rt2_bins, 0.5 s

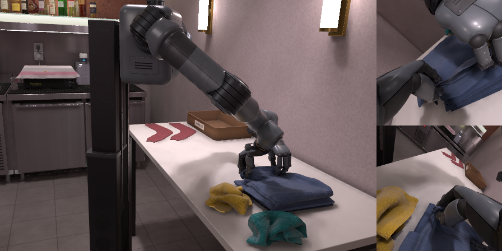R 409 45 861, 0 0 -100, -48 88 0, 0, tips 15 45 121, 25 58 124, 6 59 125, -13 54 122. L 534 114 861, 2 -3 -100, -49 87 -3, 2, tips 17 -41 121, 25 -59 124, 6 -60 125, -13 -53 121. Base. Camera 289 -1197 1367, -9 96 -25, 99 10 4

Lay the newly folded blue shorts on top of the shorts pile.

0 128 128 127 128 128 128 249 124 101 140 130 143 135 128 136 131 127 134 128 128 129 127 129 130 128 255 126 144 137 129 118 134 128 123 130 128 125 128 128 128 128
